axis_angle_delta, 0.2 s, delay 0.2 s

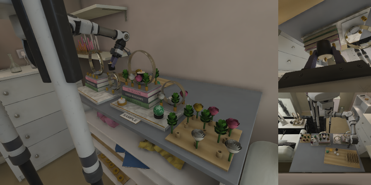R 778 57 155, -39 39 -84, -70 -71 0, 47. Base. Camera -133 -405 351, 88 26 -39, 25 -96 -7

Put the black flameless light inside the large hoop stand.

position: -4.3 6.5 2.7; rotation: 0.09 0.13 0.99 11.6; gripper: 4.1
base: 0.0 0.0 0.0
